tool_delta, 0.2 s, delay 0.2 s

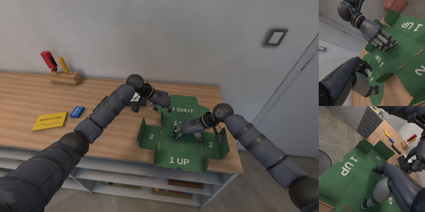R 131 591 364, -1 100 0, -99 -1 16, 96, tips 15 -12 123, 21 104 125, 4 106 125, -13 107 121, -28 104 102. L 16 531 503, 6 95 31, -99 1 16, 32, tips 15 -15 125, 15 -80 125, 6 -44 74, -10 -40 66, -21 -39 60. Base. Camera 622, 0 71 71, 100 0 0

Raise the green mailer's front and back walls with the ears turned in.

R501499527500500500500t500500501i500502500m500500500r500500500l501500500 L491500503498496501472t501476495i502527495m500500498r500500497l500500498 B500500500
